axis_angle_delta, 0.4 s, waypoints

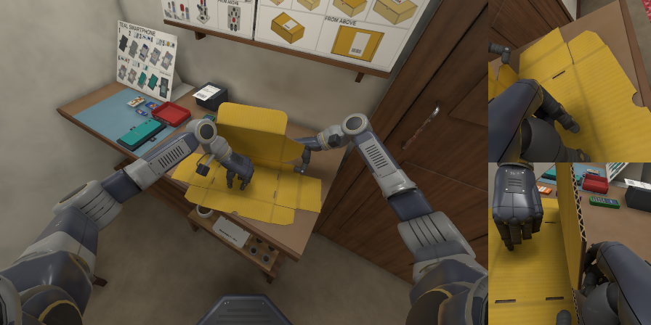R 537 -143 56, -32 36 -88, 63 77 9, 28, tips 16 17 107, 16 75 108, 6 44 74, -10 40 66, -21 39 60. L 482 16 17, -4 4 -100, 14 99 3, 21, tips 14 -13 127, 18 -53 126, 6 -45 63, -10 -43 56, -22 -42 51. Base. Head 0 50. Camera 111 5 587, 64 0 -77, 0 -100 0

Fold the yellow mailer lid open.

right position: 2.1 -6.8 0.4; rotation: -0.21 0.08 -0.98 9.3; gripper: 2.8; thumb: 0.1 -0.1 0.0; index: 0.0 0.1 0.0; middle: 0.0 0.0 0.0; ring: 0.0 0.0 0.0; little: 0.1 0.0 0.0
left position: -0.2 -0.1 -1.7; rotation: -0.81 0.57 -0.15 1.0; gripper: 0.6; thumb: 0.1 -1.7 -0.1; index: -0.1 -1.3 0.2; middle: 0.0 0.0 0.1; ring: 0.0 0.0 0.0; little: 0.0 0.0 0.0
base: 0.0 0.0 0.0
